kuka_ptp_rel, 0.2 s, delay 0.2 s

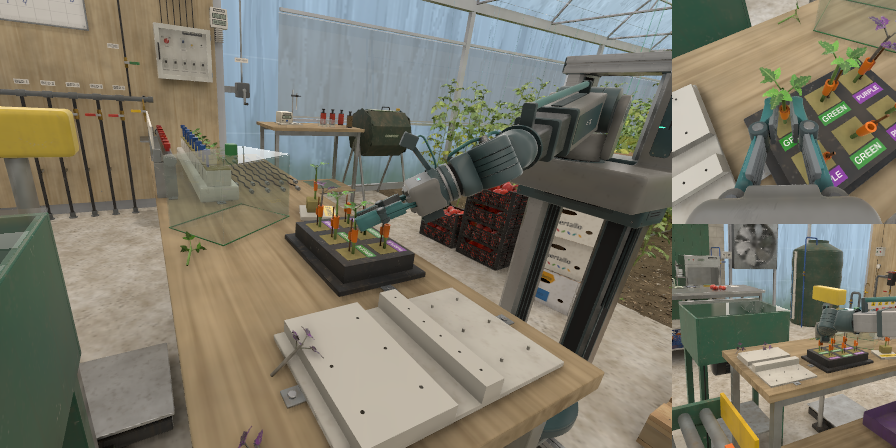R joints -17 81 65 65 -58 -49 75, 775 74 974, 74 -44 -50, -50 -86 1, 13. Torso joints 695. Camera 1099 543 1174, -46 -81 -35, -88 47 7

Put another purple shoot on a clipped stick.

PTP_REL {A1 -0.50, A2 2.07, A3 -1.2, A4 -1.2, A5 5.11, A6 -1.82, A7 -12.91}
GRIP(16.0)
